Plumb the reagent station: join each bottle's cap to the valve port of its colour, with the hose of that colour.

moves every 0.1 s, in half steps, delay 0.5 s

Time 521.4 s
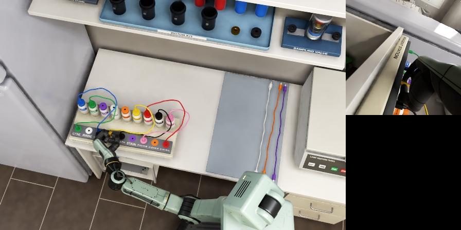C566 R419925420530524592407487534002t520540627i524568631m508554575r486552567e511919327

Rt501495501i499509500r500497508
Rt501495502i499509501m500500507r500497508
R501502506t501496502i499509501m500500507r500499506
R499500506t501496502i499509502m500500503r500500504
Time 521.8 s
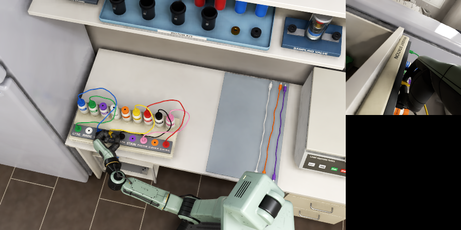C566 R419926420530524592407488534004t521539627i525570630m508554575r486552567e511919327

R497498506t501496502m500500503r500500503
R496496501i498508503m500500502
R495492493i498508503
R493490482t499500501i498507503m500500502
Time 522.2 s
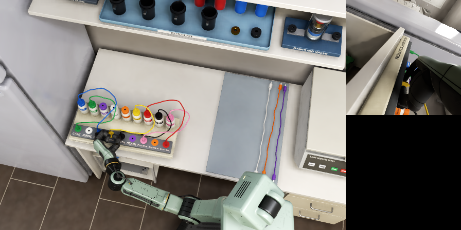C566 R419926420531524592407488534009t522536627i524574629m508553583r486548576e511919327

R488486465t499503500i499505502
R486482446t499504499i499502501
R495474432500504500500i501496499
R509468420500510498500i501494498
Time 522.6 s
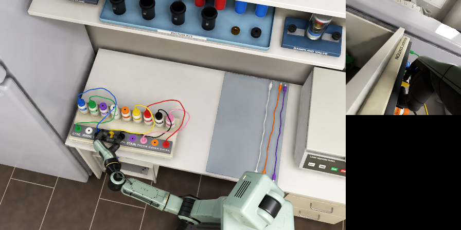C566 R419926419531524592407489534014t523532629i523577630m508553588r487548580e511919327

R532466421502518492500
R557468428504526489500
R576470433504532489500
R588472438505536487500i500499500
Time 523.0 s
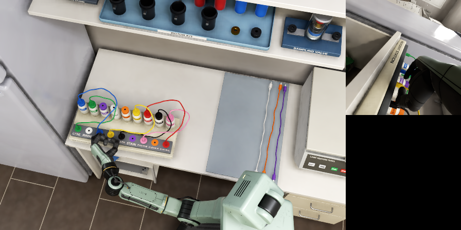C566 R417922410531524592407488535014t522535629i522583632m508553589r487548580e510919323

R593474441505538485500
R595474443505538487500
R597476452504534493500
R603482465500528498500
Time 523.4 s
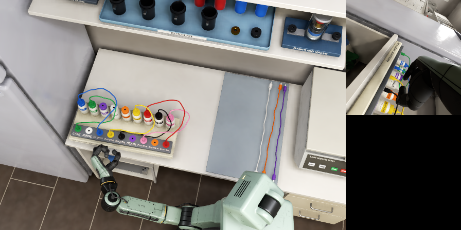C566 R427915393545520587412493547010t522536629i523578630m508553589r487548580e511920316

R612490481497520504500
R617496494496514509500
R620498501498510512500
R622498503498510512500
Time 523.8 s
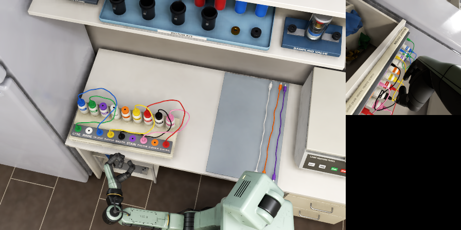C566 R448909380567513573426498568010t522536629i523577630m508553589r487548580e515922313

R622498503496510509500
R622500503495512507500
R619500505495514505500
R619500505495514503500
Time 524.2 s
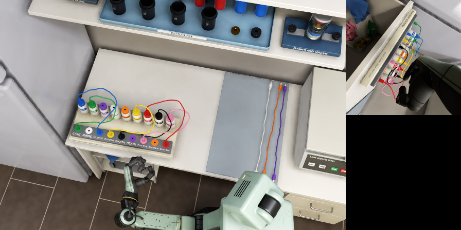C566 R472907376574518564435496576010t522536629i523577630m508553589r487548580e531927312

R619500505496518501500
R619500505496520501500
R619500507496524501500
R619500507494530499500
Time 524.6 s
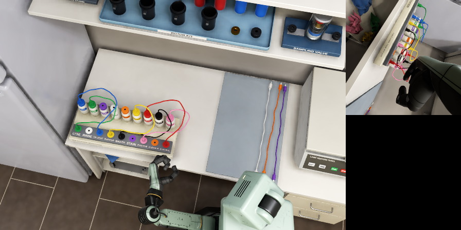C566 R499908377577526558441494580010t522536629i523577630m508553589r487548580e551930311

R613500506496536499500
R605500506498538502500
R596500511497540504500
R583500514501540506500
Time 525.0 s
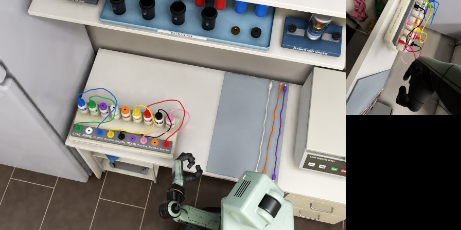C566 R525908377583530547452496587010t522536629i523577630m508553589r487548580e567929307

R572500518504540509500
R562498528509540516500
R551500541518540522500
R543500551525540527500
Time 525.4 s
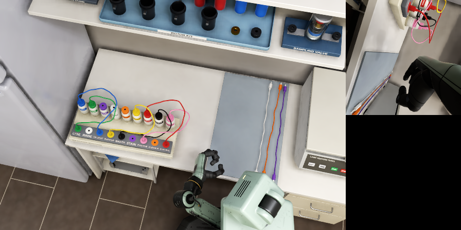C566 R549908378592532523476499597010t522536629i523577630m508553589r487548580e570928302

R541502561531538530500
R541502571537538532500
R544502578539540532500
R547504583541540532500
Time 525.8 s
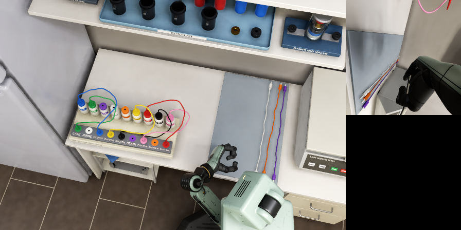C566 R564908382591542496507494600010t522536629i523577630m508553589r487548580e560930304

R551506585543538531500
R554506588545538529500
R555506592543538529500
R556508597543538529500
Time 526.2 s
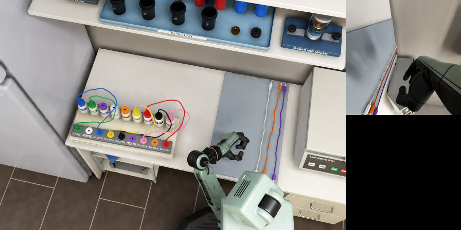C566 R572910395575564483540478589010t522536629i523577630m508553589r487548580e550930319

R558510599543538529500
R560510601543538529500
R562510602541540528500
R562510602537542528500
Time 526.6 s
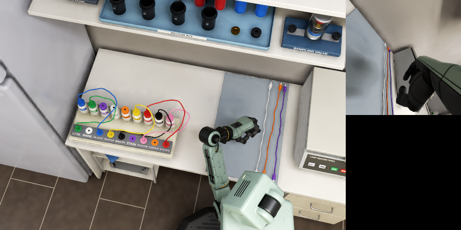C566 R582912414552584487570467563010t522536629i523577630m508553589r487548580e549926337

R561512604533542529500
R560512601531540529500
R555514592526538525500
R549520583519534520500
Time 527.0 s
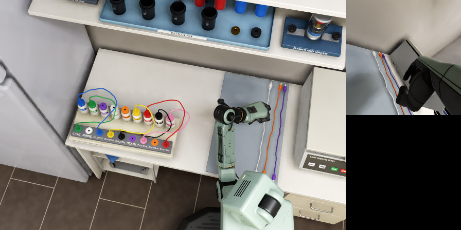C566 R593915436530595502591471529010t522536629i523577630m508553589r487548580e553920356

R537532570513524515500
R526544556508516510500
R518552542505508505500
R512552533
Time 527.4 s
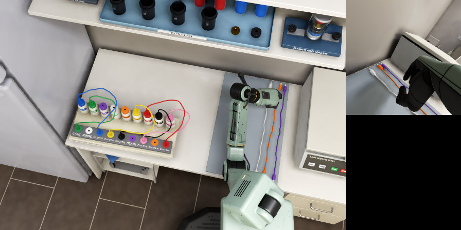C566 R605919459512598517599489494010t522536629i523577630m508553589r487548580e561908374

R508542520
R504526513
R503512507
R502504502
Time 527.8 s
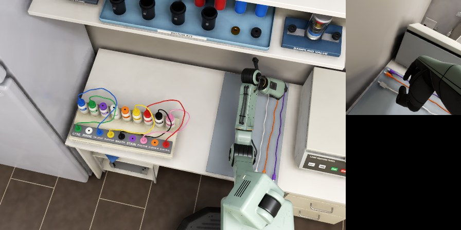C566 R611927473506597522597500477010t522536629i523577630m508553589r487548580e565899383

hold
hold
R500504508500502500500
R503508517500506500500
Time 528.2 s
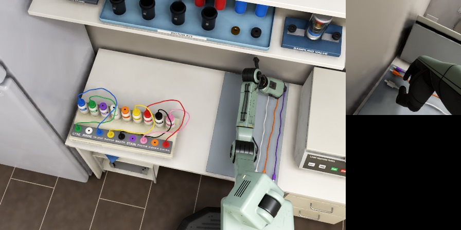C566 R612935477505597523597500477010t522536629i523577630m508553589r487548580e566898384

R505512525500508500500
R504516529502508500500
R502518521
R500518510500502498500
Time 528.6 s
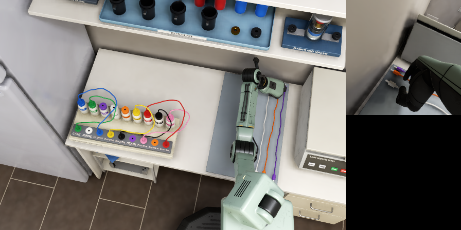C566 R613935478505597524597500477010t522536629i523577630m508553589r487548580e566897384

R497518504
R495516503
R496514501
R498508502
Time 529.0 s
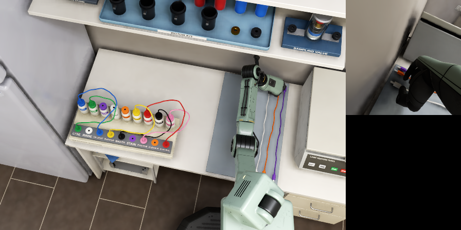C566 R614938483506597524596500472010t522536629i523577630m508553589r487548580e566891390

R498506500
hold
hold
hold
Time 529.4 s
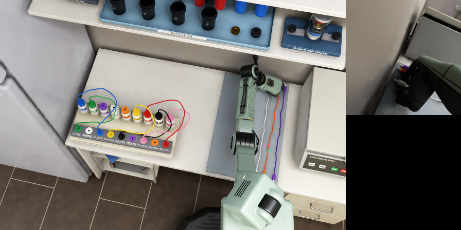C566 R613942484507597523596500471010t522536629i523577630m508553589r487548580e566890391

hold
Rt500501500i500498500
Rt500504500i501495500
hold
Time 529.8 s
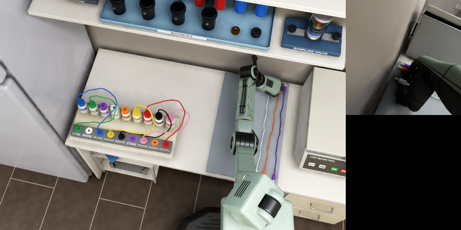C566 R612943484507597524596500471009t522536628i523577630m508553589r487548580e566891390

Ri501495500
Ri500495500
Rt500498500i500499499
Rt501508495i502490494m500500498r500501498
Rt503519490i504482489m500500496r500500496
Rt503524486i504479486
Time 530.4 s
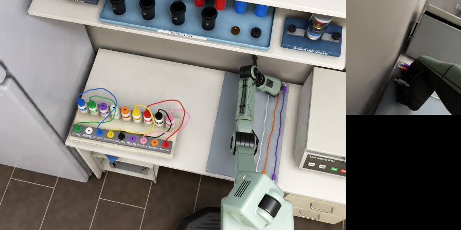C566 R612943484507597524596500471004t522540628i524572631m508553589r487548580e566891390

Rt503523488i504480488m500500496r500500496
Rt504525487i505478487m500500496r500500497
R500500500m500500496r500500497
Rm500500496r500501497
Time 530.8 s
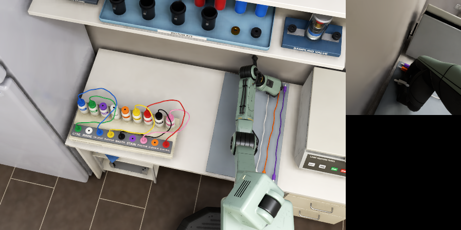C566 R613943484507597523596500471001t523540627i525568629m508553587r486549578e566891390

Ri505477485m500500496r500501497
hold
Rm500500497r500501497
R500500500
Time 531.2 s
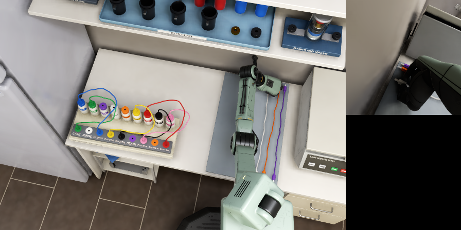C566 R613942484508597524596500471000t523543628i524569630m508553582r487548573e566891390

R500488500t502523486m500501498r500501498
R500474500t502521487i504479486m500501498r500501498
R500464500t502517490i504482489m500501498r500501498
R500468500t501513493i503486492m500501497r500501498
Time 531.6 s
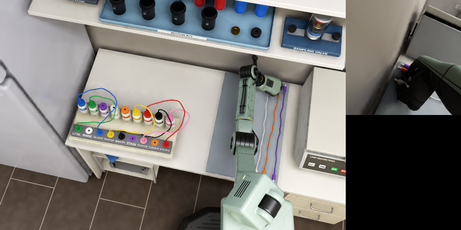C566 R613942484508597524596500471000t523543628i525569630m508553578r486550570e566891390

R500482500t501509495i502489494m500501498r500502498
Rm500501500r500501500
Rt501510495m500500501
hold
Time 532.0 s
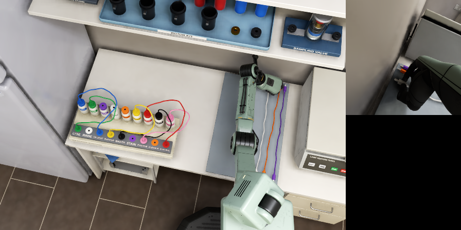C566 R613938484507597524596500471000t523542628i525569630m508554575r486551567e566890391

hold
hold
hold
R496484491m500499501r500499501
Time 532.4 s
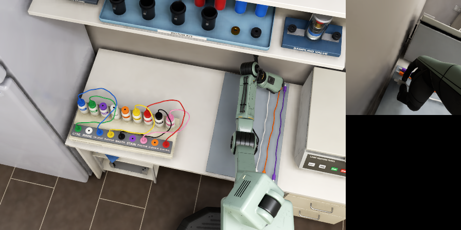C566 R613936484507597524596500471001t523542628i525568631m508555574r486552566e566890391

R489468482
R482458466498494498500
R478452455497490495500t502513494i503487492
R472456446495486495500t502517491i503483489
R467468439492476490500t502519489i502481487
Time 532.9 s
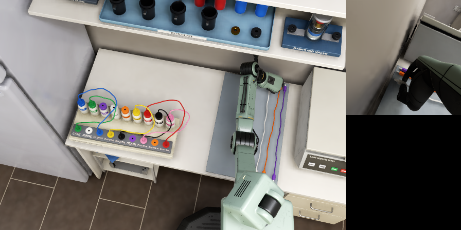C566 R612935484507597523596500471001t523542628i525568631m508555574r486552566e565891390

R462478432488470487500t503522487i501479485
R458482422485466485500t504524486i503477483
R450486413477458481500
R445488404470454476500
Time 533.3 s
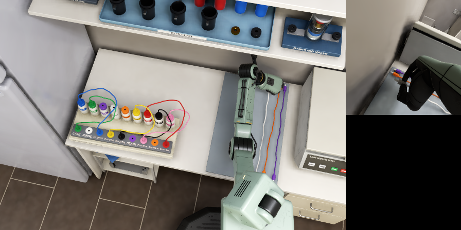C566 R609925476508597523597497476000t523542628i528568631m508554575r486551567e563899383

R444488399466454475500
R444488399464454477500
R444488403462454476500
R445490406460456474500
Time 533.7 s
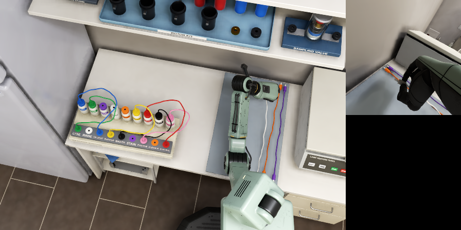C566 R600920460514598517599486501000t522542628i525568631m508554575r486551567e557912368

R447492408460456474500
R446492410458456475500
R448492412458456475500
R451492415460456474500
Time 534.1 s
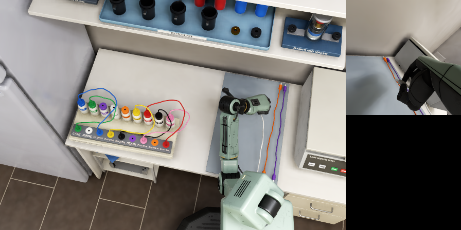C566 R589917437529596500588474540000t522542628i525569631m508554575r486551567e551922350

R453494417460456474500
R452496421461456472500
R451498425465456471500
R448498433470456474500
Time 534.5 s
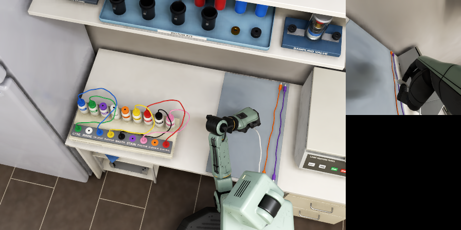C566 R578914416549586487563475573000t523542628i525568631m508554575r486551567e548927334

R441502446480460478500
R437504457487462481500
R434506463491462482500
R433508467497462483500
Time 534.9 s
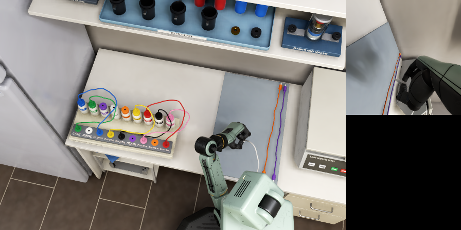C566 R569912399571569486530488595000t523542628i525568631m508554575r486551567e551930317

R433510468499462485500
R432508470501464486500
R430508472503464484500
R430510470503462484500
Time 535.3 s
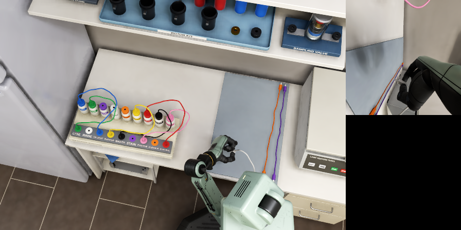C566 R556912388584555502499498600000t523542628i525568631m508554575r486551567e559930306

R431510468503464484500
R427510467507464485500
R423510467509464483500
R415512465509464483500
